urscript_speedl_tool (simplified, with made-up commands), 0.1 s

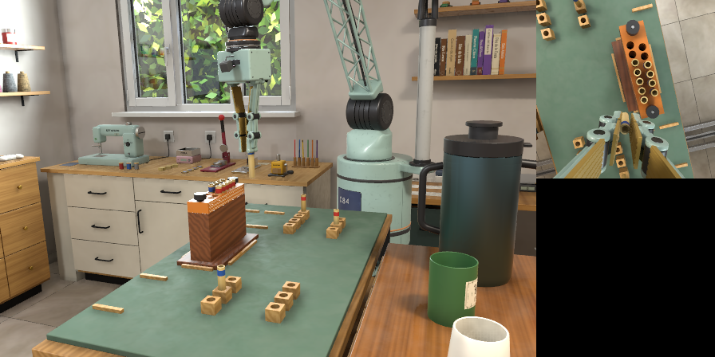R -58 162 1236, 1 100 1, -74 1 67, 14. Base. Camera 453, -1 20 98, 100 3 0

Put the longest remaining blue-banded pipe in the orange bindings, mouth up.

speedl(in_tool([0.227, 0.044, -0.083, 0.00, 0.00, 0.00]), a=5)
rq_move(244)
set_base([0.000, 0.000, 0.00])
